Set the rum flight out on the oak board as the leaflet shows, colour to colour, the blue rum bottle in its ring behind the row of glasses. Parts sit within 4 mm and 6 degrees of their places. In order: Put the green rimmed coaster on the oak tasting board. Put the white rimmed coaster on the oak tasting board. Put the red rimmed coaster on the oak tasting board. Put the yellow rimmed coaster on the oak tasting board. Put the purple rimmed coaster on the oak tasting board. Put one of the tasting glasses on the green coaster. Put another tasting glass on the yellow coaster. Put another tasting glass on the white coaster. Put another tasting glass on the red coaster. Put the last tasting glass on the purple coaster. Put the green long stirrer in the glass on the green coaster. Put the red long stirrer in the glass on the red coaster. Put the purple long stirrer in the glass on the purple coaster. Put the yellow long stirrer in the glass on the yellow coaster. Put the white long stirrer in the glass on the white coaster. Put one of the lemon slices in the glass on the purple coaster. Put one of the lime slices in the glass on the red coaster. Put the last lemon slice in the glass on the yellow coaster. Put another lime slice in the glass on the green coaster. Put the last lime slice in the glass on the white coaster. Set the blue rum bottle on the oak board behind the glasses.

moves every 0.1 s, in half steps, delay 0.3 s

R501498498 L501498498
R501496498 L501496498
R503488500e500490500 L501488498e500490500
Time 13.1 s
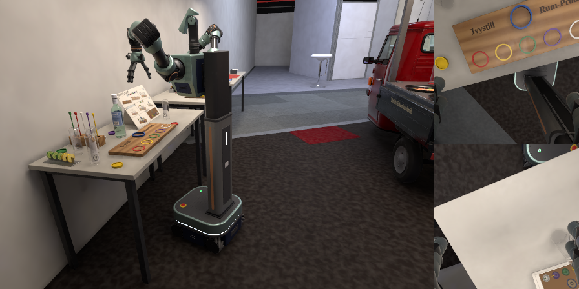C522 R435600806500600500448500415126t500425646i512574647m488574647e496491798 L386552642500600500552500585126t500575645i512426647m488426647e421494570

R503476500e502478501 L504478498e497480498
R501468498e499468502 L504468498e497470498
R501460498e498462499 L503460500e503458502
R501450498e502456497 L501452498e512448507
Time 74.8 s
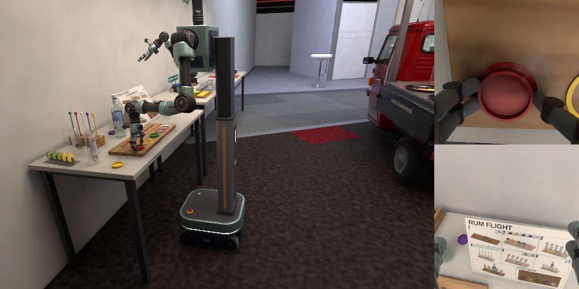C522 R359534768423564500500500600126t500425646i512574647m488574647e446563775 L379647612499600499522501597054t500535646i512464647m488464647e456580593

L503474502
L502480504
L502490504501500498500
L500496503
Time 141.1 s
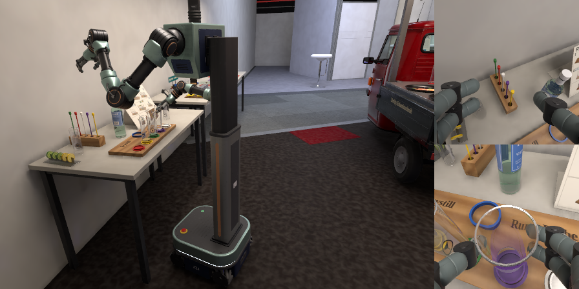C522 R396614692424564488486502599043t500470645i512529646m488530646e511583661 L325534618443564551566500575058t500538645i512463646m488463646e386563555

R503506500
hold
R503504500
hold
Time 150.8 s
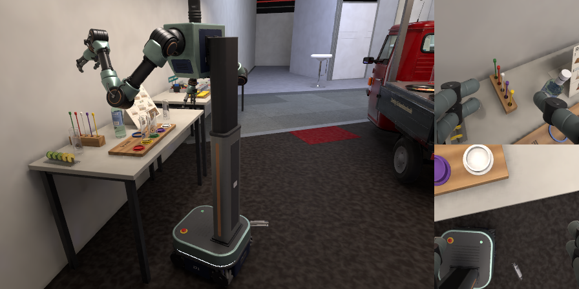C522 R447611718479597509540500592126t500424645i512574647m488574647e539560708 L325534619443564551566500575058t500538645i512463646m488463646e386563555

hold
hold
hold
hold
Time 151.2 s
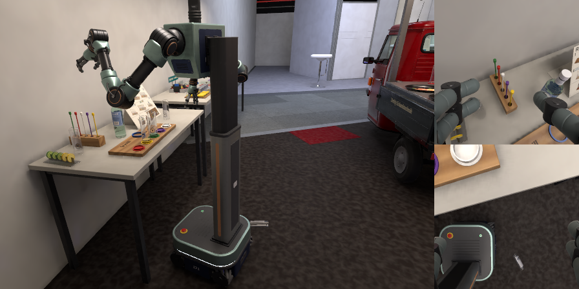C522 R449611719482598509543500590126t500424645i512574647m488574647e539558710 L325534618443564551566500575058t500538645i512463646m488463646e386563555

R500498497
hold
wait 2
B498499497
B492498489
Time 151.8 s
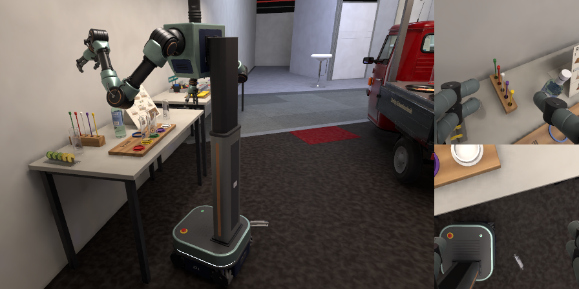C522 R449611718482598509543500590126t500424645i512574647m488574647e539558710 L325534618443564551566500575058t500538645i512463646m488463646e386563555

B483497476
R508498499 B474495464
B465494452
B458493444
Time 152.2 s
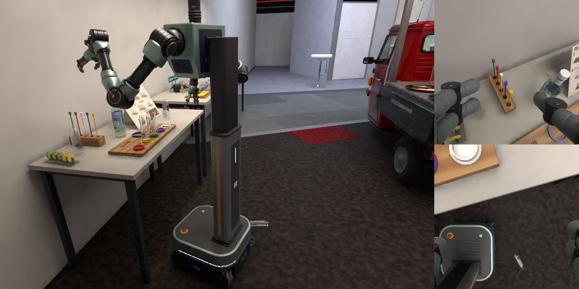C522 R453611719483598509545500589126t500424645i512574647m488574647e546558707 L327535622444565552568500573058t500538645i512463646m488463646e388563557

B453492435
B448492428
B445492424
B444492423
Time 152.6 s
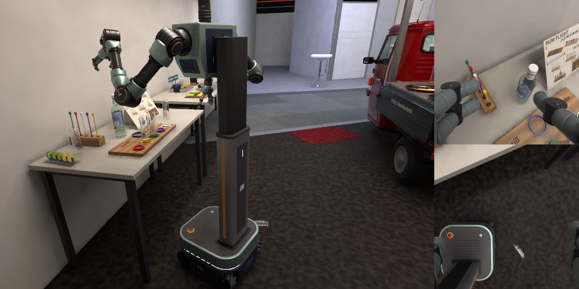C522 R486611716484598512558500582126t500424645i512574647m488574647e578558689 L347534639452564560578500562058t500538645i512463646m488463646e397563567

B446492425
B448493427
B451493431
B455493437
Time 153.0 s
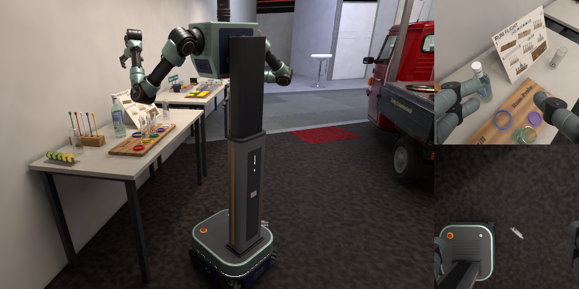C522 R533611704487598515575500566126t500424645i512574647m488574647e617558656 L381534661467564569590500543058t500538645i512463646m488463646e413563579

B462494447
B471495459
B478496469
B487497482
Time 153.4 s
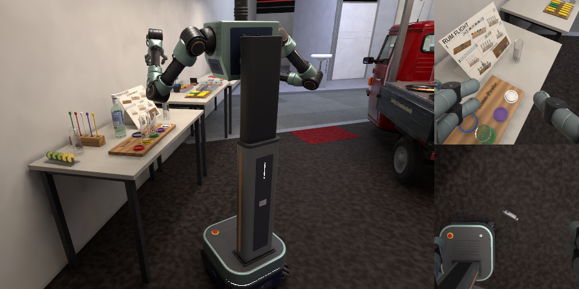C522 R571611685490598517586500550126t500424645i512574647m488574647e641558623 L412534672481564574597500524058t500538645i512463646m488463646e428563586

B495499492
B500499495
B502499490
B502498482
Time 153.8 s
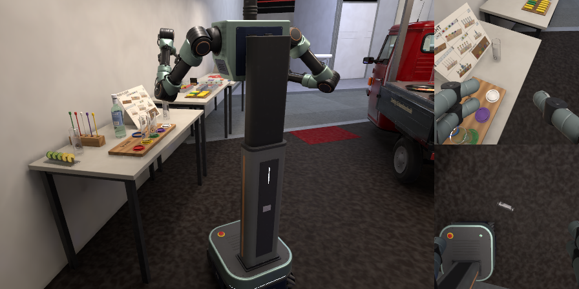C522 R585611674491598518590500543126t500424645i512574647m488574647e649558611 L426534675487564576599500516058t500538645i512463646m488463646e433563588

B502497475
B502496469
B502495463
B503494456
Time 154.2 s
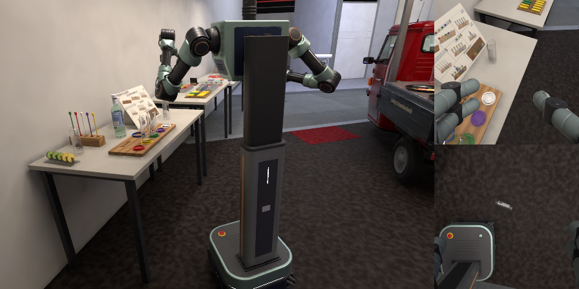C522 R589611674492598518592500539126t500424645i512574647m488574647e651558606 L430535681491564576599500512058t500538645i512463646m488463646e434563594

B504493450
B504493444
B504492438
B504492434
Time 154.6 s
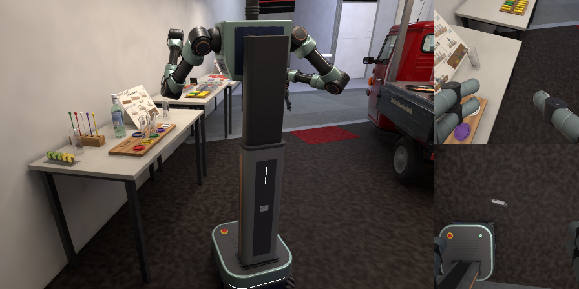C522 R603611669495598519596500528126t500424645i512574647m488574647e657558594 L446534695500564577600500500058t500538645i512463646m488463646e440563610

B505491432
B505491427
B505490423
B505490421
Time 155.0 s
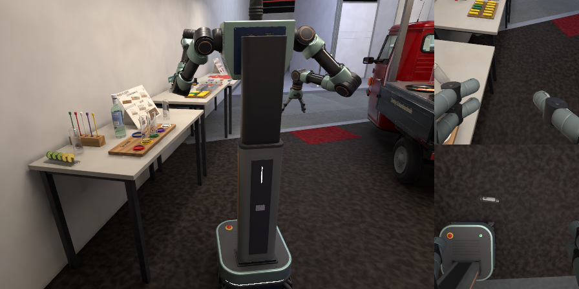C522 R624611659498598520600500510126t500424645i512574647m488574647e663558574 L475534714514564575598500481058t500538645i512463646m488463646e454563632

B506489419
B506489416
B506489416
B505489416
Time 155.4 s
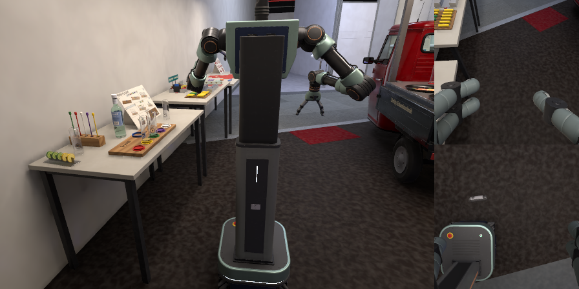C522 R646611640503598520599500486126t500424645i512574647m488574647e665558548 L514534729531564570591500459058t500538645i512463646m488463646e475563655

B505489417
B505490417
B506490417
B506490419
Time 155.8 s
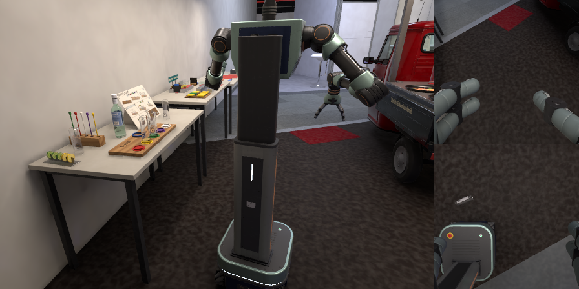C522 R666611615508598518592500461126t500424645i512574647m488574647e660558521 L560535734548565559578500437058t500538645i512463646m488463646e503563672

B505490423
B505490425
B505490429
B505491434
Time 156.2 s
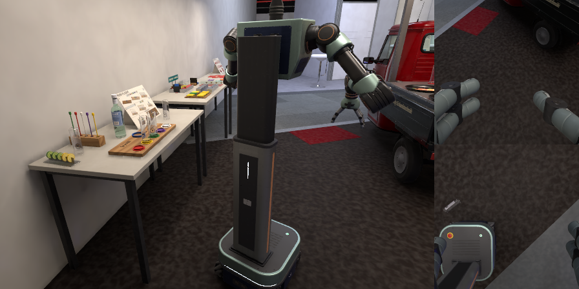C522 R677611587512598516580500440126t500424645i512574647m488574647e648558498 L604534728561564546560500420058t500538645i512463646m488463646e533563682

B504492438
B504493442
B503494448
B503494453
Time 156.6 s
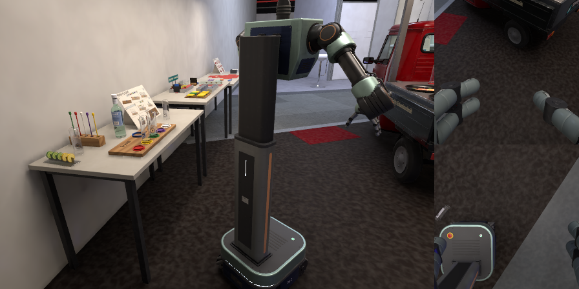C522 R681611561515598513565500424126t500424645i512574647m488574647e635558480 L640534714569564532542500409058t500538645i512463646m488463646e561563684

B503495459
B503496466
B502496472
B502497479
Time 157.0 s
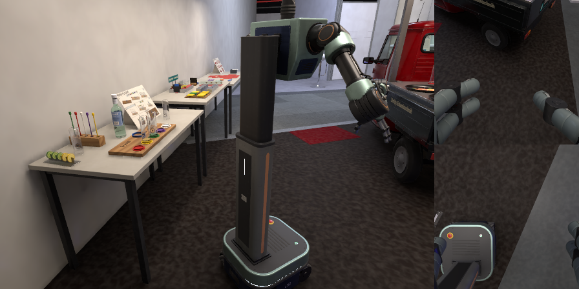C522 R681611542517598511553500415126t500424645i512574647m488574647e624558470 L663534700574564521527500404058t500538645i512463646m488463646e579563683

B501498485
B500499493
hold
hold
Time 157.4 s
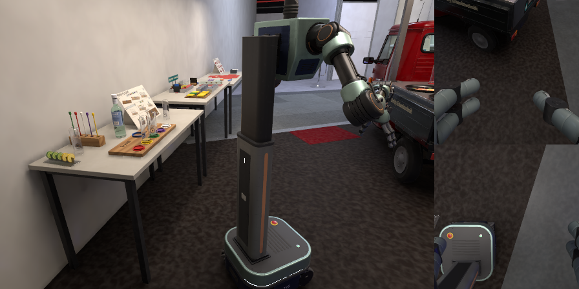C522 R680611532518598509546500411126t500424645i512574647m488574647e618558466 L675534691575564515520500402058t500538645i512463646m488463646e588563681

hold
hold
hold
hold
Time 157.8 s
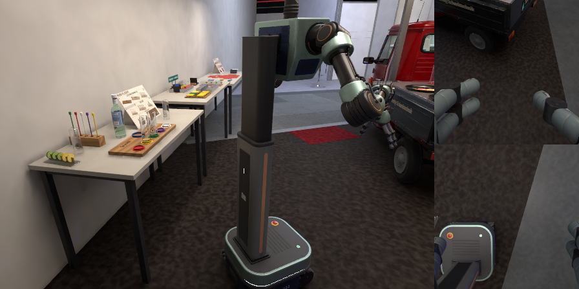C522 R679611531518598509546500411126t500424645i512574647m488574647e617558465 L675534690575564515519500402058t500538645i512463646m488463646e588563681

hold
hold
R497500500 L497500500
R498504499e500508503 L497504500e501506498
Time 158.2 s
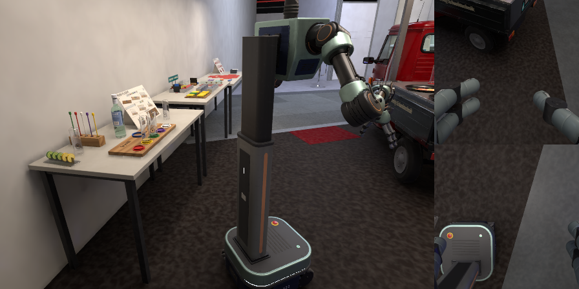C522 R679611531518598509546500411126t500424645i512574647m488574647e617558465 L675534690575564515519500402058t500538645i512463646m488463646e588563681

R498512499e503514500 L497512500e503514500
R498518499e503522500 L498518499e503522500
R497524500e502528501 L498524499e503526500
R497530500e502534501 L497530500e501532498
R498536499e502540501 L497536500e500538500
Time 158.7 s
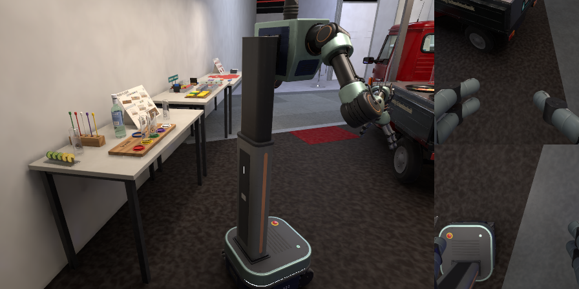C522 R679614531518598509546500411126t500424645i512574647m488574647e617561466 L675537690575564515519500402058t500538645i512463646m488463646e588566681

R498540499e498544503 L497540500e498542499
R498548499e493550509 L496548499e495546496
R497548500e491550508 L496546499e494544498
R497544500e496546505 L497542500e498542499
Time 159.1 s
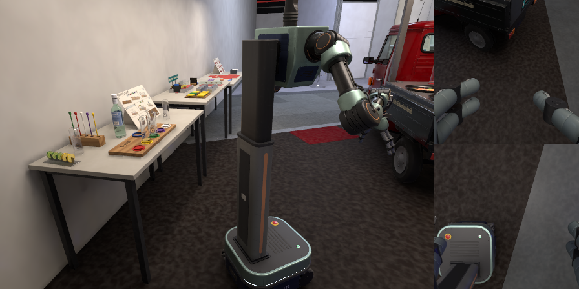C522 R679621531518598509546500411126t500424645i512574647m488574647e617569466 L675544690575564515519500402058t500538645i512463646m488463646e588574681

R498542499e499544502 L498542499e501544498
R498540499e502544501 L498542499e501544498
R498538499e502542501 L498538499e503542500
R497538500e500544503 L497538500e502540501
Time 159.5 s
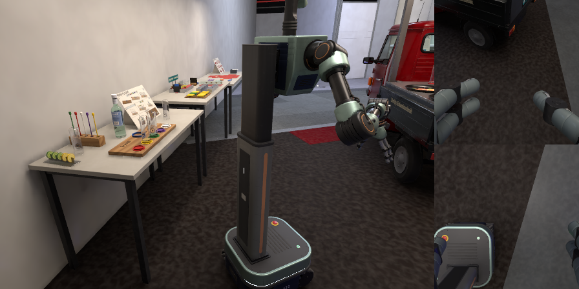C522 R679632531518598509546500411126t500424645i512574647m488574647e616579467 L675555690575564515519500402058t500538645i512463646m488463646e587584680

R497540500e499544502 L497540500e500540500
R498538499e502542501 L497540500e503542500
R498538499e502542501 L497538500e501542498
R500540500e502542501 L498538499e503542500
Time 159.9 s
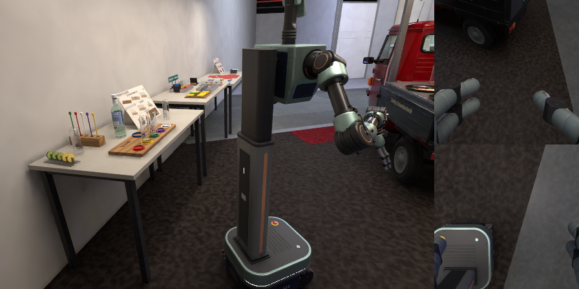C522 R679641531518598509546500411126t500424645i512574647m488574647e616589467 L675564690575564515519500402058t500538645i512463646m488463646e587593680

R498542499e499546502 L498542499e501544498
R497538500e500542500 L497538500e501542498
R497538500e502542501 L497538500e502540501
R498540499e500544503 L497540500e500542500
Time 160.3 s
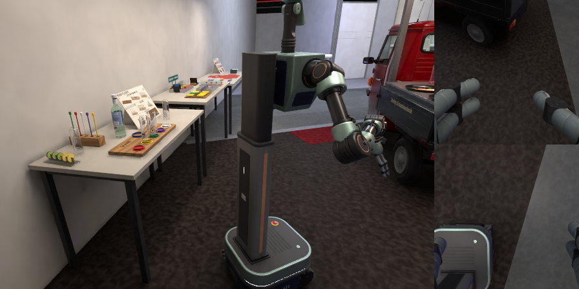C522 R679650531518598509546500411126t500424645i512574647m488574647e616598467 L675573690575564515519500402058t500538645i512463646m488463646e587602680

R498540499e500542503 L497540500e501542498
R498540499e500542500 L498538499e501542498
R498538499e502540501 L498536499e503540500
R498538499e502542501 L497538500e501540498
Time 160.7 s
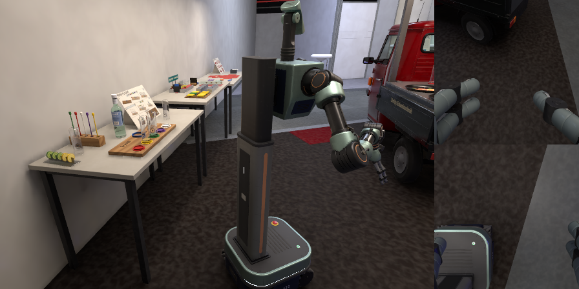C522 R679659531518598509546500411126t500424645i512574647m488574647e616607467 L675582690575564515519500402058t500538645i512463646m488463646e587611680

R497536500e502540501 L497538500e502540501
R497540500e499544502 L497542500e500542500
R498538499e502542501 L498538499e501542498
R500540500e500544503 L498540499e500542497
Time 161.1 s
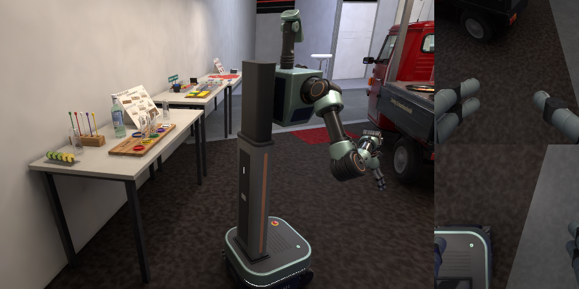C522 R679668531518598509546500411126t500424645i512574647m488574647e616616467 L675591690575564515519500402058t500538645i512463646m488463646e587620680

R500540500e500544503 L498540499e501542498
R498542499e499544502 L497540500e500542500
R497538500e501540498 L497536500e502540501
R497538500e501542498 L496538499e503540500
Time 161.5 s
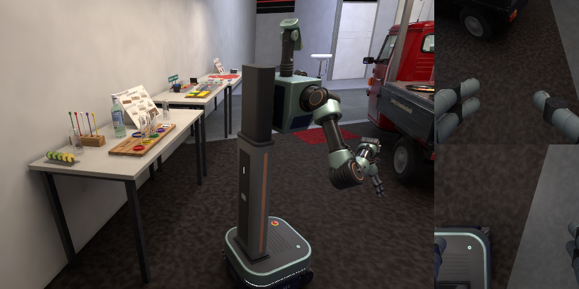C522 R679677531518598509546500411126t500424645i512574647m488574647e616625467 L675600690575564515519500402058t500538645i512463646m488463646e587629680

R498542499e499544502 L498542499e501544498
R498542499e499544502 L498542499e500544497
R498538499e502542501 L497540500e500542500
R500536500e502540501 L497538500e500540500
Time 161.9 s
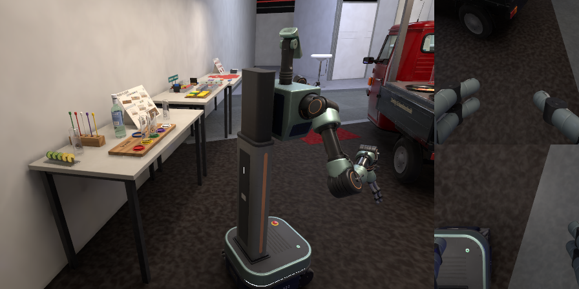C522 R679686531518598509546500411126t500424645i512574647m488574647e616634467 L675609690575564515519500402058t500538645i512463646m488463646e587638680

R500540500e500544503 L497540500e501542498
R497542500e499544502 L498540499e501542498
R497540500e500542500 L498538499e503542500
R498538499e503542500 L498538499e503540500
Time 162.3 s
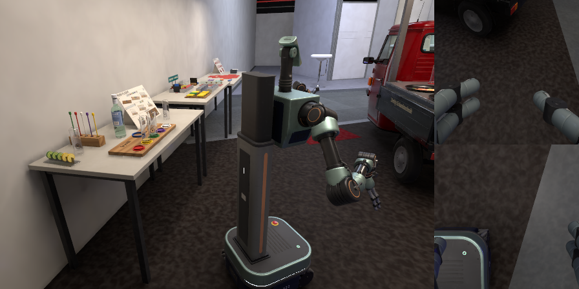C522 R679695531518598509546500411126t500424645i512574647m488574647e616643467 L675618690575564515519500402058t500538645i512463646m488463646e587647680

R500536500e503540500 L497538500e503540500
R500536500e504540498 L497536500e504540501
R498530499e509534492 L497530500e509536502
R498524499e508526493 L498522499e509530502
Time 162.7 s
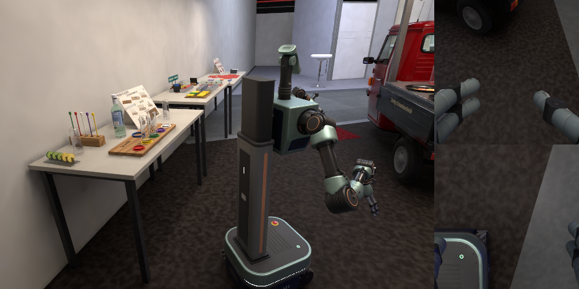C522 R679704531518598509546500411126t500424645i512574647m488574647e616652467 L675627690575564515519500402058t500538645i512463646m488463646e587656680

R498516499e503520500 L500516500e504520501
R498510499e499514502 L497510500e500512500
L497506500
hold
